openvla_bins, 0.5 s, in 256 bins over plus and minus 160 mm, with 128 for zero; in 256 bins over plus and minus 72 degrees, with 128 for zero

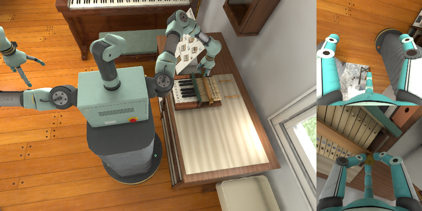R 323 -234 1264, -4 47 88, -22 -86 45, 20, tips 0 -16 146, 17 9 146, -17 6 146. L -689 -176 942, -5 47 88, 64 -66 39, 142, tips 0 82 147, 71 -41 147, -71 -41 147. Base. Camera 1082, 5 -47 -88

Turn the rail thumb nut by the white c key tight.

128 128 128 125 158 183 48 128 111 136 149 140 140 107 137 139 128 128 128 128 128 128 255 128 128 128 128 128 128 128 128 128 128 128 128
